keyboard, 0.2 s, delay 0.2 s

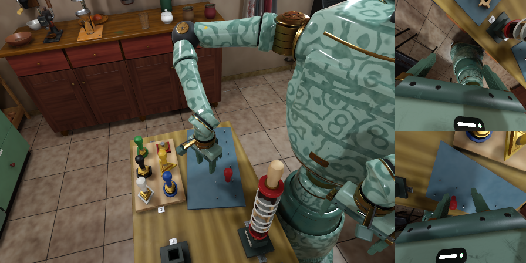R -8 681 517, 0 100 1, -67 0 74, 50. L 325 590 243, -3 100 -2, -63 0 78, 110. Base. Camera 810, -4 70 71, 100 6 0

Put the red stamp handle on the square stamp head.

R> d24 f6 w4 q15
